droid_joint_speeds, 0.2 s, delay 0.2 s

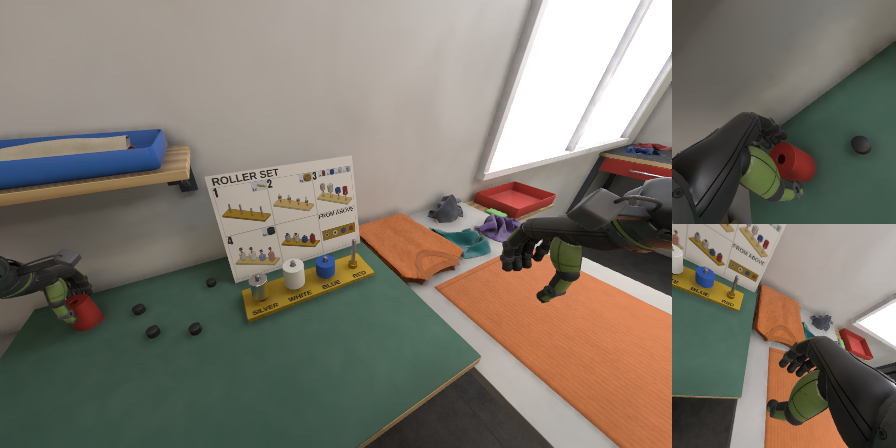R joints 89 76 -49 127 -93 96 -136, 378 -299 231, -1 0 -100, 100 9 -1, 49, tips 14 15 124, 21 79 125, 4 79 125, -13 80 122, -28 81 110. L joints 108 88 -110 88 71 -56 34, 466 590 61, 1 1 -100, -89 -46 -1, 65, tips 15 -7 125, 21 -88 126, 4 -85 125, -12 -87 122, -28 -87 109. Torso joints 352. Base. Head 0 32. Camera 110 1 495, 85 0 -52, 0 -100 0

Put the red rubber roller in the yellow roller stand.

[0.00, 0.00, 0.00, 0.00, 0.00, 0.00, 0.00, 0.48, 0.000, 0.000, 0.000, 0.000, 0.000, 0.000, 0.000, 0.000, 0.000, 0.000, 0.000, 0.000, 0.000, 0.000, 0.000, 0.00, 0.00, 0.00, 0.00, 0.00, 0.00, 0.00, 0.42, 0.000, -0.005, 0.000, 0.000, 0.007, 0.000, 0.000, 0.016, 0.000, 0.000, 0.016, 0.000, 0.000, 0.018, 0.001, 0.000, 0.000, 0.000, 0.00, 0.00, 0.00]
